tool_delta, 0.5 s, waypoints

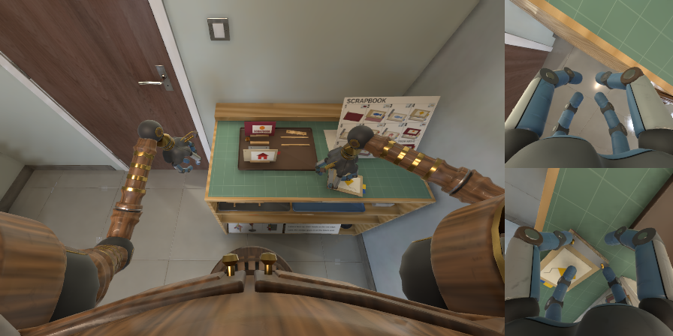R 373 813 424, 1 100 0, 28 0 96, 88, tips 0 -53 179, 50 0 178, 0 55 179, -50 0 178. L -296 814 503, 24 96 14, 94 -20 -27, 40, tips 0 30 179, 30 0 179, 0 -29 179, -30 0 179. Base. Camera 849, 0 87 50, 100 0 0

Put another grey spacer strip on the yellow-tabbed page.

R500500505500500500485t500500499i503500501m500497499r497500501 L500500500500500500501i500500500m500500500r499500500 B500500500
